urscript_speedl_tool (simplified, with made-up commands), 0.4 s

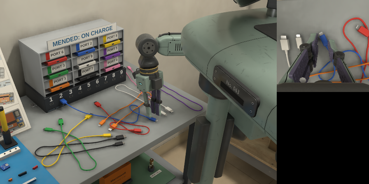R 67 698 1019, 12 98 -14, -78 0 -63, 20. Base. Camera 737, 1 52 85, 100 -2 0

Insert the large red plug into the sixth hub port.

speedl(in_tool([-0.058, 0.038, -0.128, -0.19, 0.00, 1.09]), a=5)
rq_move(157)
set_base([0.000, 0.000, 0.000])
